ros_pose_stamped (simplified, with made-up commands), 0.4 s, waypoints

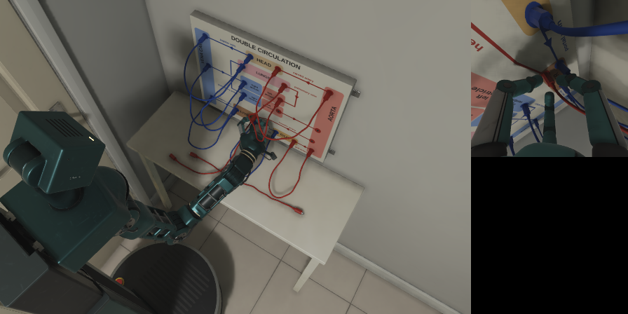R 654 15 152, 76 60 -25, -64 64 -43, 27, tips 0 -22 153, 19 11 152, -19 11 153. Base. Camera 30 -455 1262, 37 33 -87, 64 -76 -2
pose: {position: {x: 0.6537, y: 0.0152, z: 0.1516}, orientation: {x: -0.422, y: 0.670, z: 0.063, w: 0.607}}
gripper: {position: 0.0273}
thumb: {thumb_x: 0.0000, thumb_y: -0.0218, thumb_z: 0.1526}
index: {index_x: 0.0191, index_y: 0.0110, index_z: 0.1523}
middle: {middle_x: -0.0191, middle_y: 0.0110, middle_z: 0.1525}
base: {forward: 0.0000, left: 0.0000, turn_left: 0.000}

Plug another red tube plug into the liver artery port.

pose: {position: {x: 0.6218, y: -0.0188, z: 0.1701}, orientation: {x: -0.422, y: 0.671, z: 0.064, w: 0.607}}
gripper: {position: 0.0283}
thumb: {thumb_x: 0.0000, thumb_y: -0.0219, thumb_z: 0.1527}
index: {index_x: 0.0189, index_y: 0.0107, index_z: 0.1526}
middle: {middle_x: -0.0189, middle_y: 0.0107, middle_z: 0.1528}
